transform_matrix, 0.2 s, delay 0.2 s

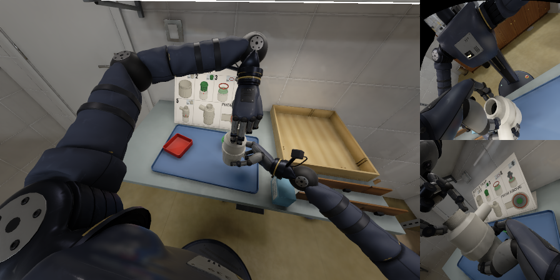R 434 103 122, -41 88 -24, 91 43 0, 61, tips 14 8 125, 24 83 125, 6 84 125, -10 42 56, -22 42 50. L 431 107 233, 0 -1 -100, 94 33 -1, 46, tips 15 -16 124, 23 -77 125, 6 -77 125, -10 -40 66, -21 -39 59. Camera 121 36 534, 60 31 -74, 46 -89 0
right matrix: -0.103 0.905 -0.412 0.434 0.214 0.425 0.879 0.103 0.971 0.002 -0.238 0.122; gripper: 0.061; thumb: 0.014 0.008 0.125; index: 0.024 0.083 0.125; middle: 0.006 0.084 0.125; ring: -0.010 0.042 0.056; little: -0.022 0.042 0.050
left matrix: -0.333 0.943 -0.003 0.431 0.943 0.333 -0.013 0.107 -0.011 -0.007 -1.000 0.233; gripper: 0.046; thumb: 0.015 -0.016 0.124; index: 0.023 -0.077 0.125; middle: 0.006 -0.077 0.125; ring: -0.010 -0.040 0.066; little: -0.021 -0.039 0.059

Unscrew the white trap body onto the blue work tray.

right matrix: -0.104 0.905 -0.413 0.434 0.215 0.425 0.879 0.103 0.971 0.003 -0.238 0.122; gripper: 0.046; thumb: 0.018 0.046 0.117; index: 0.023 0.064 0.122; middle: 0.005 0.066 0.121; little: -0.021 0.042 0.050
left matrix: -0.193 0.981 0.000 0.432 0.981 0.193 -0.001 0.108 -0.001 0.000 -1.000 0.233; thumb: 0.015 -0.017 0.124; ring: -0.010 -0.041 0.066
